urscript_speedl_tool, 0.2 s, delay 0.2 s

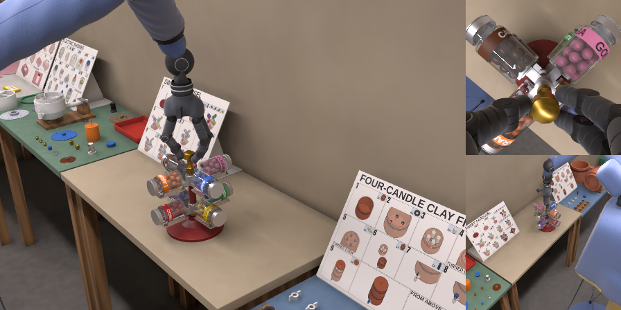R -155 660 1490, 1 100 0, 98 -1 -22, 25, tips 0 -25 176, 15 22 178, -15 22 178. Base. Camera 899, -2 41 91, 100 5 0

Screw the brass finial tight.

speedl(in_tool([0.002, 0.001, -0.001, 0.01, 0.00, 0.04]), a=5)
rq_move(245)
set_thumb([0.000, 0.006, 0.002])
set_index([0.000, -0.012, 0.000])
set_middle([0.000, -0.008, -0.002])
set_base([0.000, 0.000, 0.00])
